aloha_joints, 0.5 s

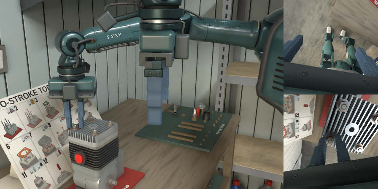R joints 98 2 -110 43 -69 82 118, 601 -43 218, 0 1 -100, -98 -19 0, 20. L joints 137 47 -115 119 122 -86 64, 357 179 359, 0 0 -100, 0 -100 0, 110. Torso joints 485. Base. Camera 307 642 516, 16 -94 -29, -99 -17 0
[2.385, 0.813, -2.004, 2.079, 2.131, -1.494, 1.124, 1.00, 1.711, 0.029, -1.919, 0.757, -1.211, 1.438, 2.055, 0.18, 0.485, 0.000, 0.000, 0.000]

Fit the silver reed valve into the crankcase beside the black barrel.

[2.384, 0.813, -2.005, 2.082, 2.129, -1.491, 1.126, 1.00, 1.749, 0.055, -1.928, 0.800, -1.190, 1.448, 2.049, 0.19, 0.487, 0.000, 0.000, 0.000]
